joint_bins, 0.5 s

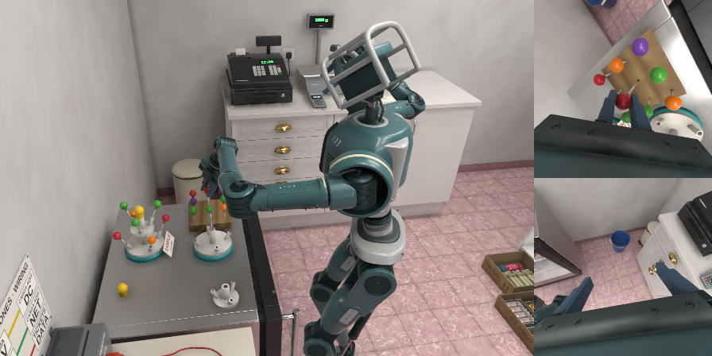R joints 101 134 -59 114 -73 87 -33, 202 -577 348, 66 -9 -75, 18 -94 27, 110. L joints 83 15 -86 85 -117 80 -48, 555 1 120, 38 -6 -92, -80 48 -36, 24. Torso joints 449. Base. Camera 111 1180 943, 16 -84 -53, -98 -20 1

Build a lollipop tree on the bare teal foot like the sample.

128 128 128 128 128 128 128 255 133 135 133 139 130 129 128 40 128 128 128 128
